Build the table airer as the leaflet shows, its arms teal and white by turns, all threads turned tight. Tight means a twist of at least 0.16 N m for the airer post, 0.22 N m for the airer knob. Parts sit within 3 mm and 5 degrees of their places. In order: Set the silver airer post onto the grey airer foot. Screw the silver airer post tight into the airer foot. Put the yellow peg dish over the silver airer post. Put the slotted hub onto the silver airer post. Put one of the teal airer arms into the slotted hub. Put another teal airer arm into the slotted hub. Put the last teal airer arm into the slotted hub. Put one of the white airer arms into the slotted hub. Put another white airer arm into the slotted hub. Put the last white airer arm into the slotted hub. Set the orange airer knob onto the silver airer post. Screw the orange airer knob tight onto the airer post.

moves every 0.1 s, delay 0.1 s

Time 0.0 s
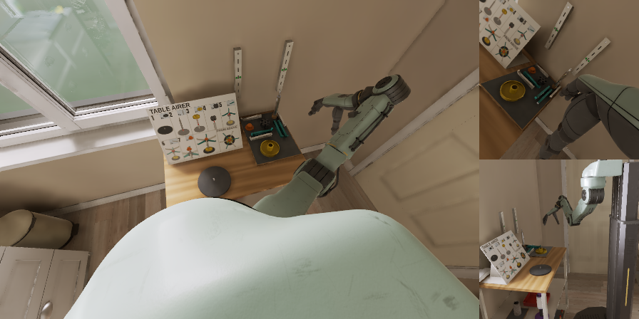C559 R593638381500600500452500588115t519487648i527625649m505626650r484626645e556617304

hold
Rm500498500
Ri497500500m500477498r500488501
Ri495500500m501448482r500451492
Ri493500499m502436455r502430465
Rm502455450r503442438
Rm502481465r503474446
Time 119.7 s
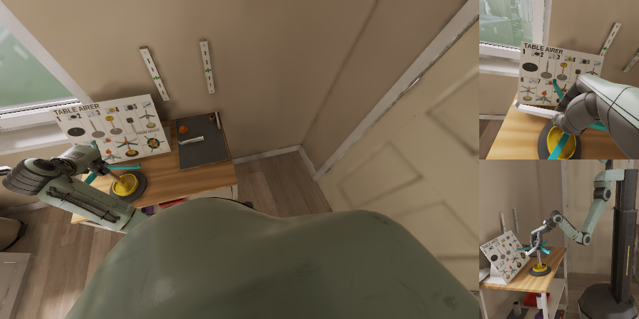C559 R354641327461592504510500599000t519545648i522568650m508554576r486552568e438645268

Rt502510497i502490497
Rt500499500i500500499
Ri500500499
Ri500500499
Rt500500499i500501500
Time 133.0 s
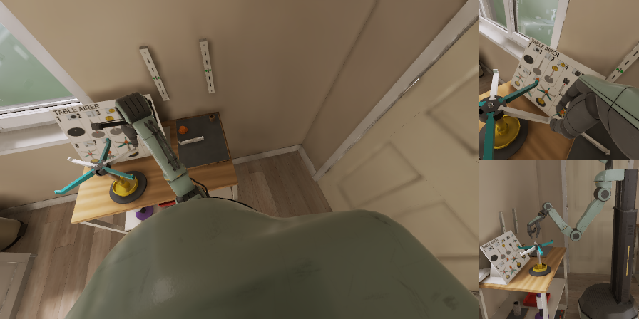C559 R399637359473595483454503589009t520536648i521576650m508552590r486548579e464647295

R541527535501511501500
R540529534501511501500
R539531534500511501500
R538532533501511501500
R539533533501510500500
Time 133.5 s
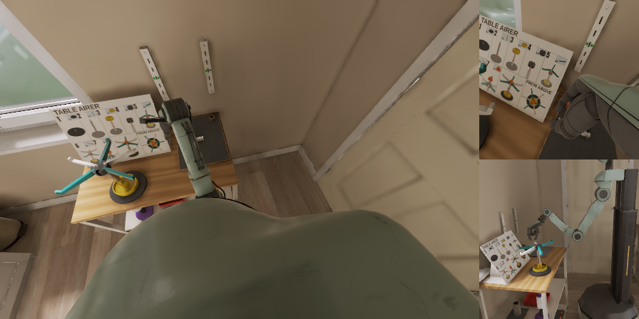C559 R421652379468594489473502596009t520536648i521576650m508552590r486548579e477651292

R538533533501510500500
R537532532501509500500
R535531530501507500500
R525527522501505500500
R512523512501503500500
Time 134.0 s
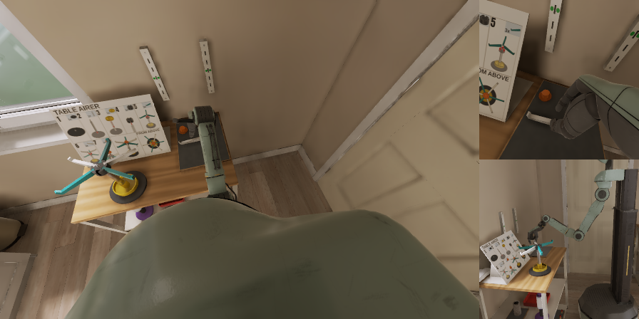C559 R442670396466594494488502599009t520536648i521576650m508552590r486548579e484652293

R503515504
R500506501
hold
hold
R499510499
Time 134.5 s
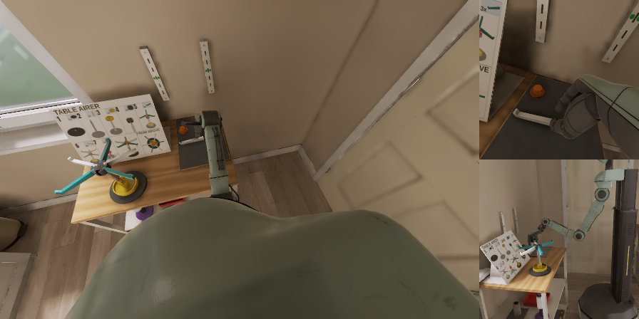C559 R444675398466594495489501599009t520536648i521576650m508552590r486548579e485653292

R498521499
R497524499
R498521500
R499513500
hold
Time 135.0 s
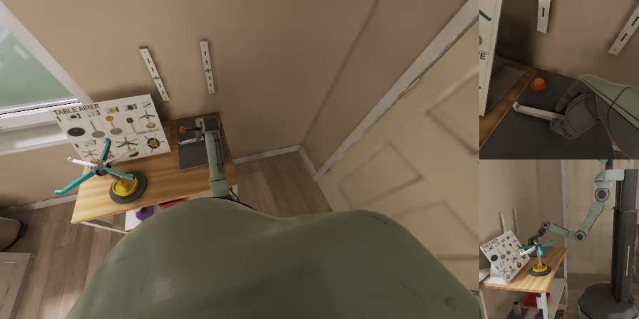C559 R443685398466594495489501599009t520536648i521576650m508552590r486548579e485654289

hold
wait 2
Rt500502500i500497500
Rt500503500i500496500
Ri500496500
Rt499503500i500495500
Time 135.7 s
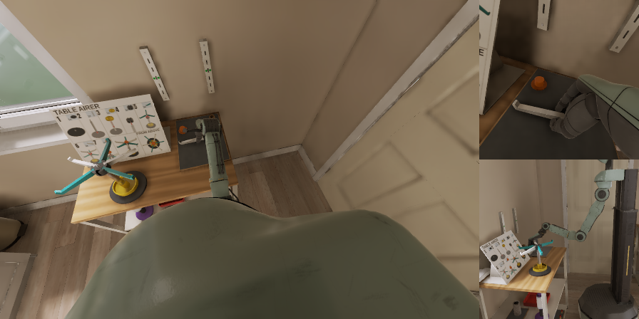C559 R443686398466594495489501599005t520538648i521573650m508552590r486548579e485654289

Ri500496500
Rt500503500i501495500
Rt500503500i500495500
Rt501505499i501493498m500500499
Rt502520493i504479491m500500497r500501497
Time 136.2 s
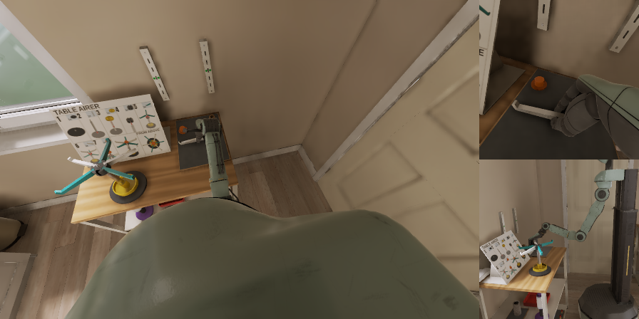C559 R443685398466594495489501599001t519540649i521568651m508552590r486548579e485654289

Rt505534484i507467482m500500496r500500496
R500495500t505538482i507464480m500500496
R500485500t505538482i507463480m500500496r500500497
R498478497m500500496r500500497
R496478491500498500500m500500496r500500497
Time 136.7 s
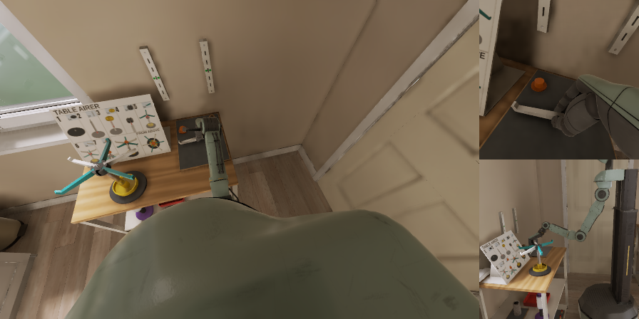C559 R443681398466594496489501599000t519543648i522567650m508552584r486549574e485654290

R491482482500494500500i507463479m500500496r500501497
R486486471499490500500m500500496r500501497
R482487462499485501500
R478487456499480501500m500501497r500501497
R477487454499479501500
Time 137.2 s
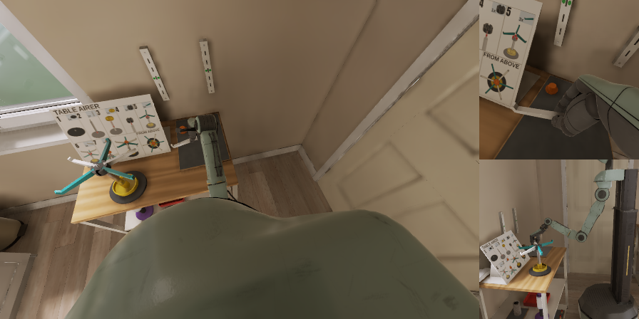C559 R435672383467594490471501596000t519543648i522567650m508552578r486550570e484656284

R478487456499481501500
R482489463499485501500t506537482m500501499r500502499
R486490472499490501500
R492494483498494501500
hold
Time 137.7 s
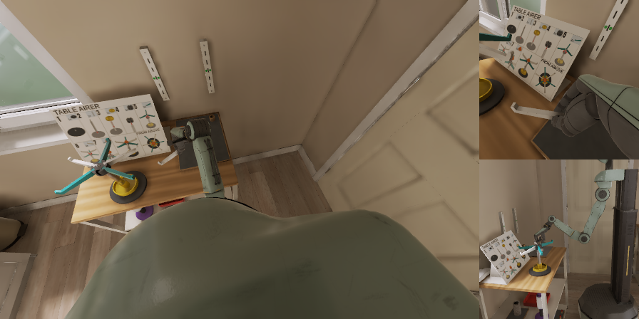C559 R426666363470593481447500585000t519543647i522567650m508554576r486552567e483658280

R499499500
hold
hold
R500498499
R500491500e500492500
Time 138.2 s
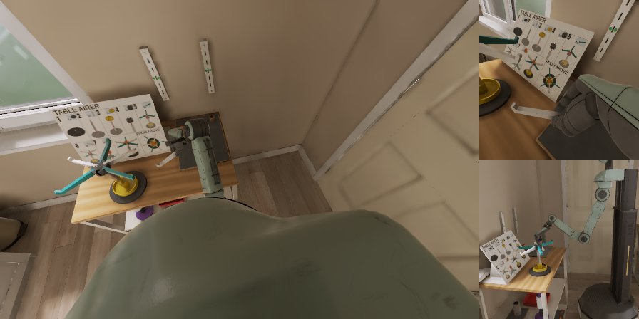C559 R425665362470593479445501584000t519543647i522567650m508554576r486552567e483658280

R500483500e500483500
R500478500t507537482e500479500
R500478499e500479501
R500480500e500480500
R500487500e500484498
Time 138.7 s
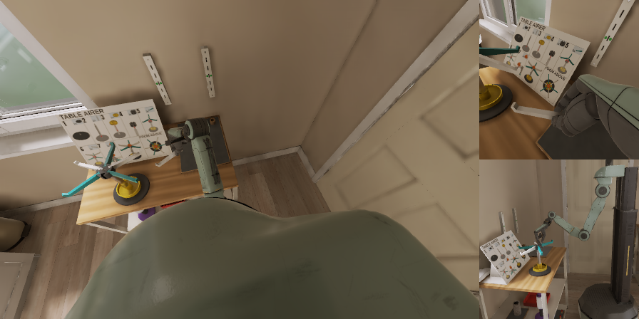C559 R425664362470593479445501584000t519543647i522567650m508554576r486552567e483656281

hold
hold
hold
hold
hold
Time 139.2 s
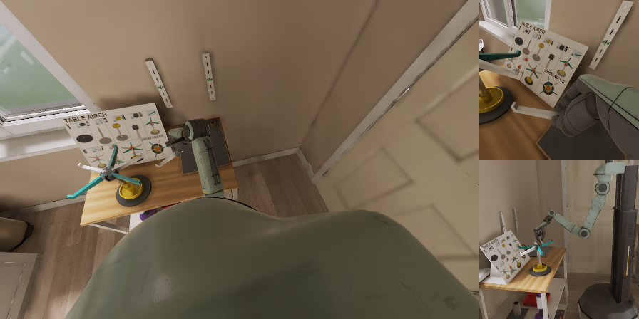C559 R425666362470593479445501584000t519543647i522567650m508554576r486552567e483658280

R491492494500498500500
R480482488500495500500
R470472482500489500500
R462464477499483500500
R457462474499479500500
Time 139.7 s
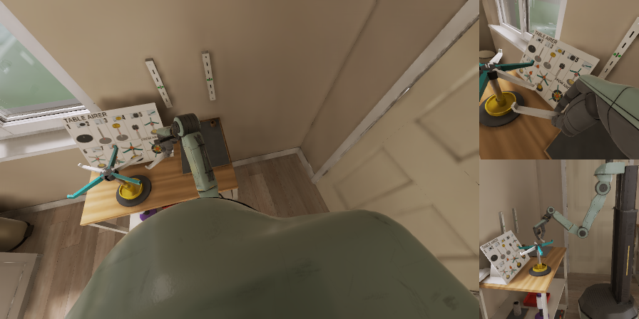C559 R413654354474593474433501574000t519543647i522567650m508554576r486552567e477654286

R453466472499476501500
R448473470498473501500t508537482
R445480468498472501500
R444487466498472501500
R443492465498472501500
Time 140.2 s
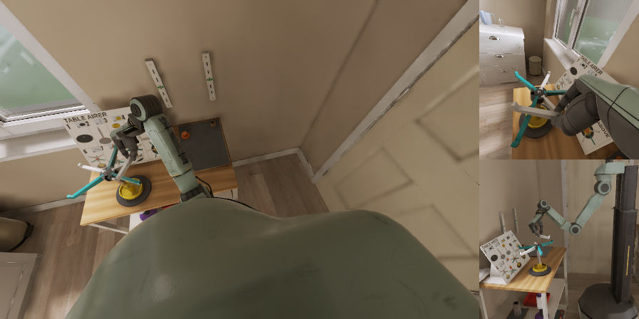C559 R385641337490592463405502532000t520543648i522567650m508554576r486552567e458643297

R443496465499474501500
R443499465499477501500
R447501467499481501500
R455503472499486501500
R472510482499492501500
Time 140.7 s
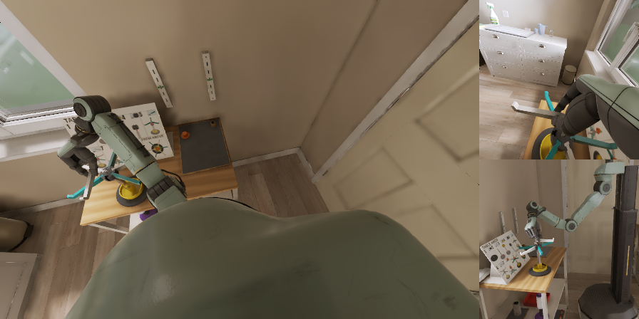C559 R357641319506591460400503492000t520543648i522567650m508554576r486552567e438630297

R487515492500497501500
R497512498
hold
hold
hold
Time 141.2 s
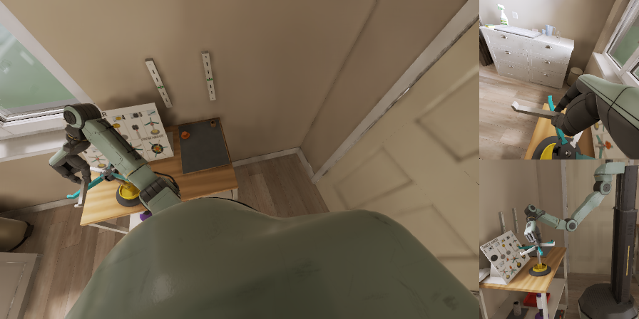C559 R353645317506591460401502489000t520543648i522567650m508554576r486552567e437631296

R509501501500502500500
R519501503500503500500
R524501503499504500500
R524501503499504500500
R521502502499503500500
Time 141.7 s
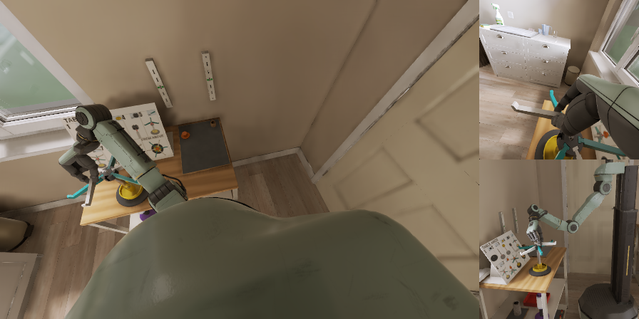C559 R362646318503591459400502495000t520543648i522567650m508554576r486552567e443637294

R517502502499503499500
R511504502
R505505501
R502506500
R500506500
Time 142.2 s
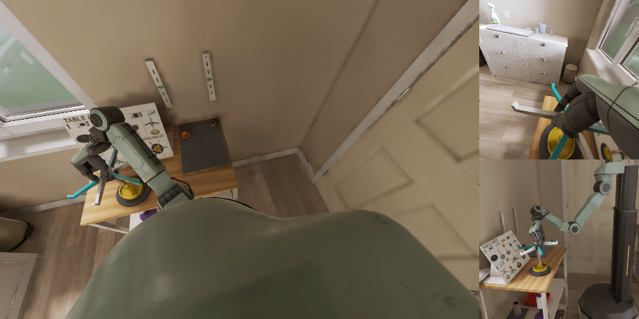C559 R368648318503591458400502498000t520543648i522567650m508554576r486552567e447640293

hold
R500501499
hold
hold
R500507500
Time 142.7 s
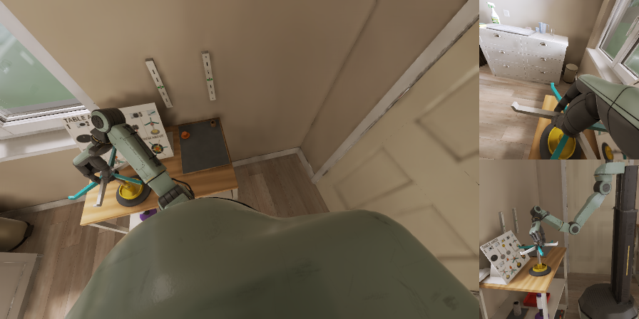C559 R368649318503591458400502498000t520543648i523567650m508554576r486552567e448640293

R500514500
R500511500
hold
hold
R501500499
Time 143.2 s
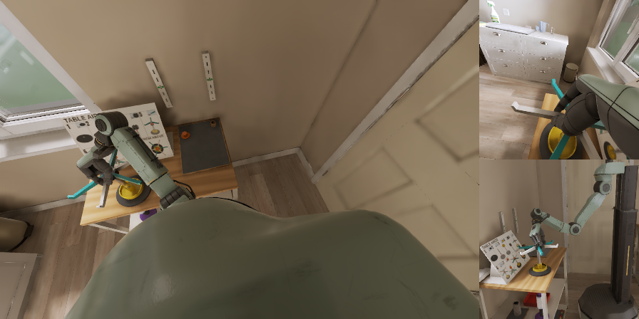C559 R368653318503591458400502498000t520543648i523567650m508554576r486552567e449641292

Rt506528489i505471486
Rt502510497i501490496
Rt500499500i500501500
hold
Rt501499500
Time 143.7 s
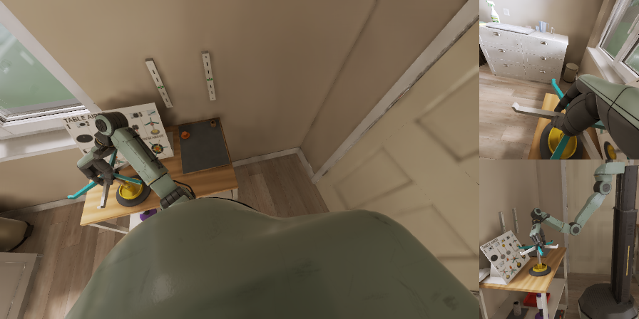C559 R368653318503591458400502498002t519541648i522569650m508554576r486552567e449641292

Ri500500499
Rt501498500i500502500
Rt501494500i499508500m500499503r500498503
Rt500489500i498512500m500499504r500497507
Rt500489501i498512500m500499509r500497508
